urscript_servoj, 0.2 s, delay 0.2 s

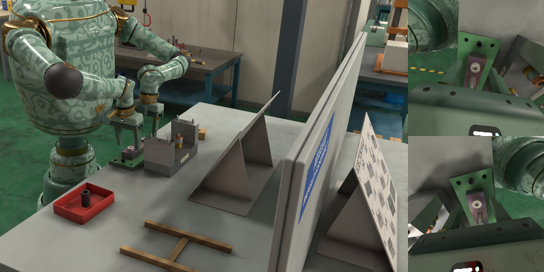R joints 88 32 -112 124 89 -77 30, 326 -82 72, 1 13 -99, -100 1 -1, 62. L joints 65 25 -88 118 92 -103 31, 329 29 70, 0 -14 -99, 100 -4 0, 62. Torso joints 365. Base. Camera 1040 -1167 687, -34 85 -41, 92 39 5
servoj([1.5291, 0.5531, -1.9576, 2.1661, 1.5493, -1.3386, 0.5191]) # right
rq_move(112) # right
servoj([1.1348, 0.4367, -1.5289, 2.0520, 1.6135, -1.7902, 0.5386]) # left
rq_move(111) # left
set_torso([0.365])
set_base([0.000, 0.000, 0.0000])

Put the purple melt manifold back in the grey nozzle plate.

servoj([1.4540, 0.5460, -1.9763, 2.1185, 1.4541, -1.3050, 0.5199]) # right
servoj([1.0728, 0.4303, -1.5424, 1.9982, 1.5278, -1.7430, 0.4894]) # left
set_base([0.000, 0.000, -0.0002])
